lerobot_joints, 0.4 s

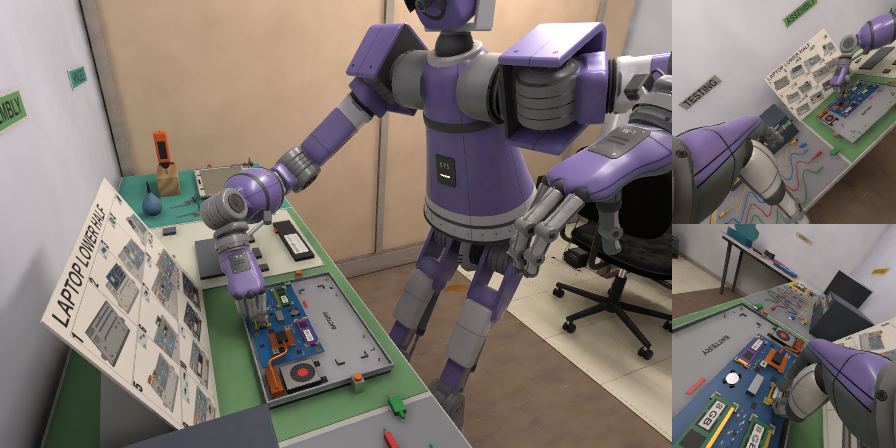R joints 57 26 -43 81 72 -69 -46, 492 -56 32, -6 6 -100, 26 96 4, 5, tips 16 32 123, 16 58 125, 7 45 63, -10 43 56. L joints 86 116 -58 127 112 -55 -14, 322 381 316, 0 0 -100, -90 44 0, 96, tips 15 12 123, 21 -106 124, 4 -106 125, -13 -107 122. Torso joints 476. Base. Camera 750 538 528, -54 -72 -43, -80 60 -1
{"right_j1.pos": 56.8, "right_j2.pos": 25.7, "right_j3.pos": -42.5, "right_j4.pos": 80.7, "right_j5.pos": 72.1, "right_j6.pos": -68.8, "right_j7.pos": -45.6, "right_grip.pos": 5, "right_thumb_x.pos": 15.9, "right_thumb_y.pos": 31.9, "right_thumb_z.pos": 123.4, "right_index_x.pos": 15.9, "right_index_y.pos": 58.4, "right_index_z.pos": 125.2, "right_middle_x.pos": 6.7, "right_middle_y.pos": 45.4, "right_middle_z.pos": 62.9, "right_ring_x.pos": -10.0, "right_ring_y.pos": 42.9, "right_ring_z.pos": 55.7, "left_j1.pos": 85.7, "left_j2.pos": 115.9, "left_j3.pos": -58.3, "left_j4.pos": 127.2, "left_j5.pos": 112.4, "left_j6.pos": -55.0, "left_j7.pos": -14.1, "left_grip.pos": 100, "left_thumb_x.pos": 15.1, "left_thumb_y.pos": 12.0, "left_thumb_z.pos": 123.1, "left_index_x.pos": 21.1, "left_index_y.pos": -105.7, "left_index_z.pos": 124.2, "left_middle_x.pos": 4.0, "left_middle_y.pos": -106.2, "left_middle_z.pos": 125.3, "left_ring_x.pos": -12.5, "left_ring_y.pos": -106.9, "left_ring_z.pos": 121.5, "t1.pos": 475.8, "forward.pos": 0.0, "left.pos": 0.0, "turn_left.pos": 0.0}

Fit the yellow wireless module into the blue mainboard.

{"right_j1.pos": 56.8, "right_j2.pos": 26.2, "right_j3.pos": -42.2, "right_j4.pos": 81.8, "right_j5.pos": 72.3, "right_j6.pos": -69.3, "right_j7.pos": -44.9, "right_grip.pos": 17, "right_thumb_x.pos": 15.0, "right_thumb_y.pos": 24.4, "right_thumb_z.pos": 124.5, "right_index_x.pos": 14.8, "right_index_y.pos": 68.8, "right_index_z.pos": 125.8, "right_middle_x.pos": 5.7, "right_middle_y.pos": 43.7, "right_middle_z.pos": 73.1, "right_ring_x.pos": -9.9, "right_ring_y.pos": 40.3, "right_ring_z.pos": 65.4, "left_j1.pos": 85.9, "left_j2.pos": 116.0, "left_j3.pos": -58.1, "left_j4.pos": 127.2, "left_j5.pos": 112.6, "left_j6.pos": -55.2, "left_j7.pos": -14.1, "left_grip.pos": 100, "left_thumb_x.pos": 15.1, "left_thumb_y.pos": 12.0, "left_thumb_z.pos": 123.1, "left_index_x.pos": 21.1, "left_index_y.pos": -105.7, "left_index_z.pos": 124.2, "left_middle_x.pos": 4.0, "left_middle_y.pos": -106.2, "left_middle_z.pos": 125.3, "left_ring_x.pos": -12.5, "left_ring_y.pos": -106.9, "left_ring_z.pos": 121.5, "t1.pos": 475.4, "forward.pos": 0.0, "left.pos": 0.0, "turn_left.pos": 0.0}
